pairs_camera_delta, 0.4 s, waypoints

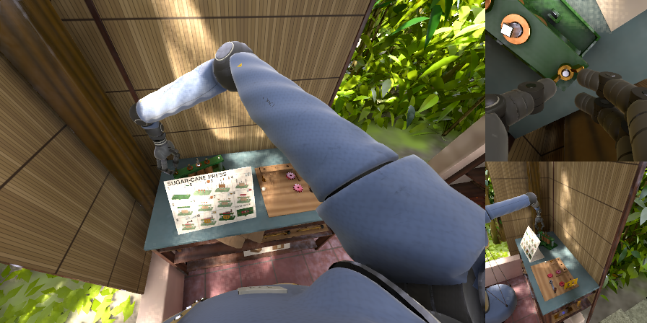R -395 34 912, 0 70 72, -39 66 -64, 22, tips 0 -23 177, 15 21 178, -15 21 179. Base. Head -13 46. Camera 870, 0 -69 -72

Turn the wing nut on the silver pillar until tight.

position x=+0 y=+4 z=-2 rotation rx=-0.1 ry=-19.1 rz=-19.8 grip=-1 thumb thumb_x=+0 thumb_y=+0 thumb_z=-1 index index_x=+0 index_y=+0 index_z=+0 middle middle_x=+0 middle_y=+0 middle_z=+0 | base forward=+0 left=+0 turn_left=+0.0 | head pan=+0.1 tilt=+0.0
